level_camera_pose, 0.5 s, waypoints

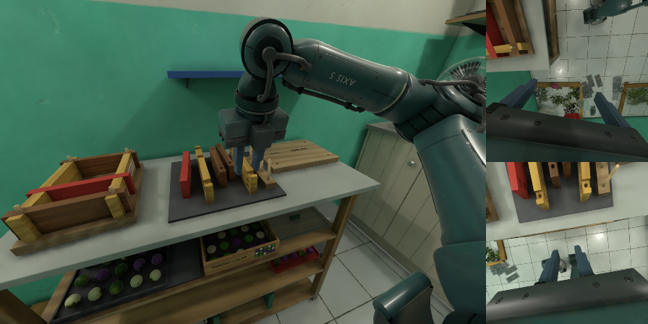R 8 176 313, -9 97 24, 93 -1 38, 29. L -533 84 86, 1 100 0, 6 0 -100, 110. Base. Camera 1239, 0 47 88, 100 0 0
R502544328491597524593499538029 L367521272501600500506500400110 B500500500

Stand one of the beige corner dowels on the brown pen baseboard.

B518433541
